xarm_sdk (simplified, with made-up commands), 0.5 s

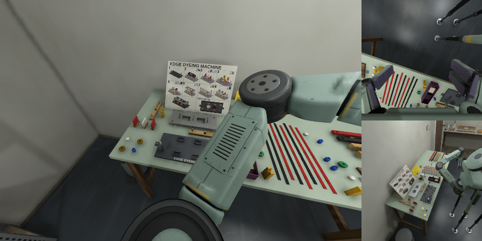R 161 -425 246, 0 0 -100, -1 100 0, 120. Base. Camera 237 -12 551, 71 -11 -70, -15 -99 0
arm.set_servo_cartesian([161.0, -425.5, 245.6, 180.0, 0.0, -179.3])
arm.set_gripper_position(850)
base.move(0.0, 0.0, 0.0)

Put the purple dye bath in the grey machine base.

arm.set_servo_cartesian([236.3, -411.8, 228.2, 180.1, 0.0, -145.3])
arm.set_gripper_position(550)
base.move(0.1, -0.2, 0.0)
